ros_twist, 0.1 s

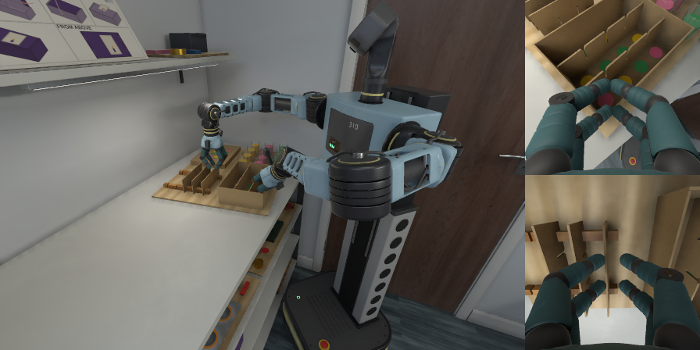R 469 -363 98, -1 0 -100, -82 57 1, 16, tips 19 -16 131, 19 16 131, -19 16 131, -19 -16 131. L 337 -131 105, 13 -70 -71, -98 -18 0, 0, tips 19 4 130, 19 -9 131, -19 -7 130, -19 7 130. Base. Camera 597 577 555, -30 -82 -48, -94 34 1

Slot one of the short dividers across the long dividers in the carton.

right_twist: {linear: {x: 0.005, y: -0.005, z: -0.067}, angular: {x: -0.02, y: -0.03, z: 0.00}}
right_gripper: {position: 0.011}
right_thumb: {thumb_x: 0.000, thumb_y: 0.041, thumb_z: 0.000}
right_index: {index_x: 0.000, index_y: -0.051, index_z: 0.000}
right_middle: {middle_x: 0.000, middle_y: -0.051, middle_z: 0.000}
right_ring: {ring_x: 0.000, ring_y: 0.041, ring_z: 0.000}
left_twist: {linear: {x: 0.000, y: 0.000, z: 0.000}, angular: {x: 0.00, y: 0.00, z: 0.00}}
left_gripper: {position: 0.000}
left_thumb: {thumb_x: 0.000, thumb_y: 0.000, thumb_z: 0.000}
left_index: {index_x: 0.000, index_y: 0.000, index_z: 0.000}
left_middle: {middle_x: 0.000, middle_y: 0.000, middle_z: 0.000}
left_ring: {ring_x: 0.000, ring_y: 0.000, ring_z: 0.000}
cmd_vel: {linear: {x: 0.000, y: 0.000}, angular: {z: 0.00}}
